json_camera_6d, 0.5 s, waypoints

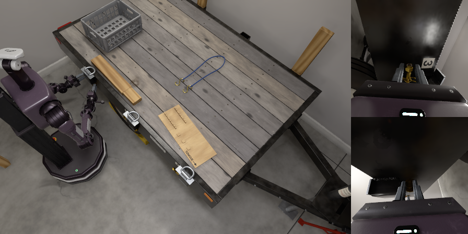R -658 -250 1948, 3 -88 48, -3 48 88, 18. L -767 -353 2002, 83 -55 10, -12 -35 -93, 29. Base. Camera 2246, 4 -48 -88
{"right": {"position": [-0.658, -0.250, 1.948], "rotation": [0.999, 0.044, 0.008, -0.028, 0.476, 0.879], "gripper": 0.018}, "left": {"position": [-0.767, -0.353, 2.002], "rotation": [-0.543, -0.759, 0.358, -0.118, -0.353, -0.928], "gripper": 0.029}, "base": [0.000, 0.000, 0.000]}

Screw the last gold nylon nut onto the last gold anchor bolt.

{"right": {"position": [-0.658, -0.251, 1.947], "rotation": [0.999, 0.045, 0.011, -0.031, 0.473, 0.880], "gripper": 0.000}, "left": {"position": [-0.767, -0.353, 2.001], "rotation": [-0.543, -0.760, 0.357, -0.118, -0.352, -0.928], "gripper": 0.000}, "base": [0.000, 0.001, 0.000]}
